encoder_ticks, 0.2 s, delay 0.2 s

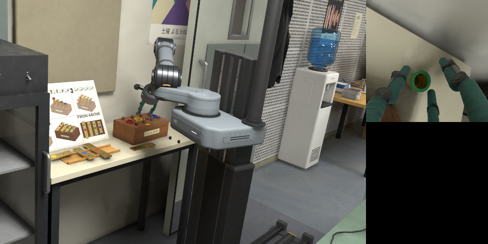R joints 50 67 66 80 90 14 -25, -51 -687 65, -6 -60 -80, -7 -80 60, 62. Torso joints 794. Base. Camera 944 1162 690, -54 -79 -30, -84 53 12
2612,2811,2802,2953,3070,2213,1767,62,794,0,0,2048

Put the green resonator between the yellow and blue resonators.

2611,2812,2802,2953,3070,2212,1767,43,794,0,0,2048
